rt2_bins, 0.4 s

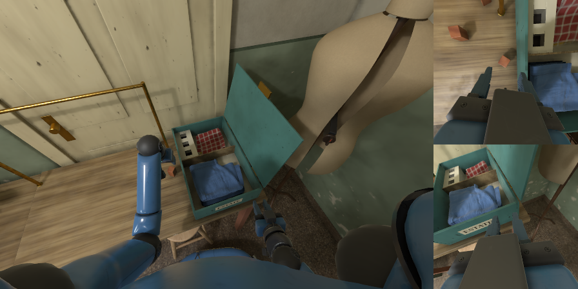R 304 -199 155, 86 0 -51, 0 -100 0, 30. L 536 182 160, 30 -1 -95, -1 -100 1, 59. Base. Head -6 53. Camera 105 -8 829, 60 -6 -79, -10 -100 0

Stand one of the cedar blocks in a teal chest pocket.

0 128 128 128 128 128 128 175 128 128 128 128 128 128 96 129 122 115 128 128
